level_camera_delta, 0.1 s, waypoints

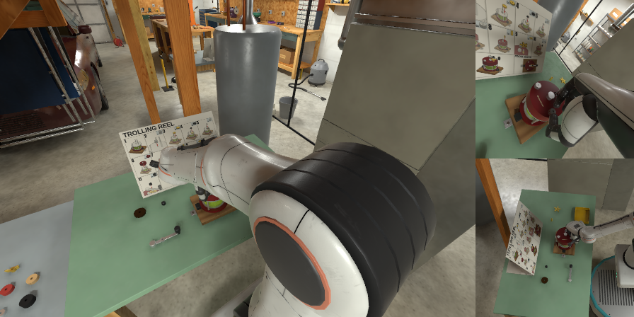R -98 583 516, 3 100 3, 46 -4 89, 6, tips 24 46 155, 25 86 157, 9 62 104, -14 58 93, -30 56 84. Base. Camera 722, 0 63 77, 100 0 0

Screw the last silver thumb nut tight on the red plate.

R498501501501447501499t500500500i500501500m500500501r500500500l500500501 B500500500
